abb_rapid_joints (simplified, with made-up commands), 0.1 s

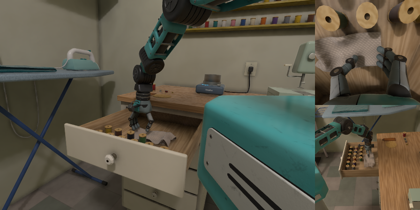R joints -17 82 54 -2 43 -35, 621 196 675, 2 3 -100, 60 80 3, 40, tips 0 -29 122, 19 27 123, 0 27 123, -19 27 123. Camera -28 276 936, 95 -21 -24, -21 -98 4
MoveAbsJ [-17.4,82.1,53.6,-1.6,43.0,-34.8], v10, fine, tool0;
g_MoveTo 40.4;
Set_thumb [0.0,-28.6,121.9];
Set_index [19.3,27.0,123.2];
Set_middle [0.0,26.6,123.5];
Set_ring [-19.3,26.8,123.3];

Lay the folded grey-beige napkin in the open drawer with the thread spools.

MoveAbsJ [-17.8,83.1,51.0,-1.7,44.5,-34.3], v150, fine, tool0;
g_MoveTo 40.0;
Set_thumb [0.0,-28.2,121.4];
Set_index [19.3,26.3,123.1];
Set_middle [0.0,26.0,123.4];
Set_ring [-19.3,26.5,123.3];
